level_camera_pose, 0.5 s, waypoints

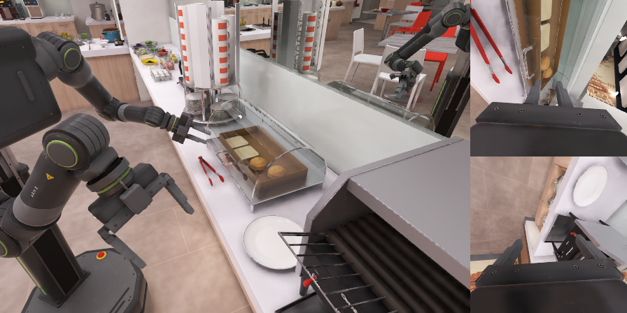R -129 374 315, 49 87 -7, 60 -27 75, 110. L -119 511 909, 90 44 2, 43 -88 18, 30. Camera 1454, 0 55 83, 100 1 0
R468593329549587493560473575110 L470628477590544502543412518030

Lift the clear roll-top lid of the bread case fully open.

R468613329 L470648477590544502543412518030
